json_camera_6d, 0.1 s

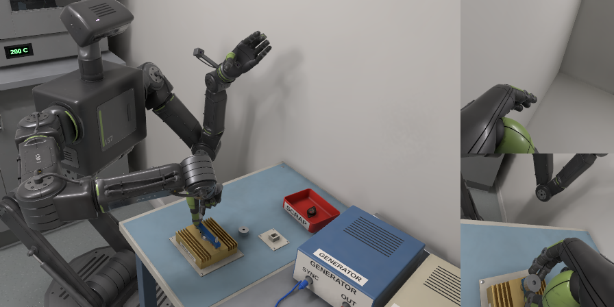R -80 151 1054, -6 85 52, 10 -52 85, 21, tips 15 28 124, 24 65 125, 6 64 125, -10 40 66, -21 39 60. L 34 -267 1137, 5 22 -97, -71 70 12, 96, tips 15 12 123, 21 -106 124, 4 -106 125, -13 -107 122, -28 -104 102. Base. Camera 756, 5 -85 -52
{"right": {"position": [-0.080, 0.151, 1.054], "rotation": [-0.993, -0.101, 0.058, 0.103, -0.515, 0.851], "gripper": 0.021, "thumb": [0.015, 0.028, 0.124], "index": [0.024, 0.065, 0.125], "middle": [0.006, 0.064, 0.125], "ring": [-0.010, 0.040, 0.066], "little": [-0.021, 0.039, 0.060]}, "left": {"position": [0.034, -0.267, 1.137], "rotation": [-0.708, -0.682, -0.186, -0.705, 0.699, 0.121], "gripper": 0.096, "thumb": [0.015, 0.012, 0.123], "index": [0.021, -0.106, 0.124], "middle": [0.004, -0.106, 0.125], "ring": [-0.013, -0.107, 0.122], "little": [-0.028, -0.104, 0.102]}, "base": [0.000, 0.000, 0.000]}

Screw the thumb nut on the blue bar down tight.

{"right": {"position": [-0.080, 0.152, 1.054], "rotation": [-0.839, -0.319, 0.441, 0.541, -0.414, 0.732], "gripper": 0.003, "thumb": [0.018, 0.053, 0.115], "index": [0.022, 0.052, 0.121], "middle": [0.006, 0.051, 0.120], "ring": [-0.010, 0.040, 0.063], "little": [-0.021, 0.039, 0.057]}, "left": {"position": [0.033, -0.267, 1.136], "rotation": [-0.708, -0.681, -0.186, -0.705, 0.699, 0.121], "gripper": 0.096, "thumb": [0.015, 0.012, 0.123], "index": [0.021, -0.106, 0.124], "middle": [0.004, -0.106, 0.125], "ring": [-0.013, -0.107, 0.122], "little": [-0.028, -0.104, 0.102]}, "base": [0.000, 0.000, 0.000]}
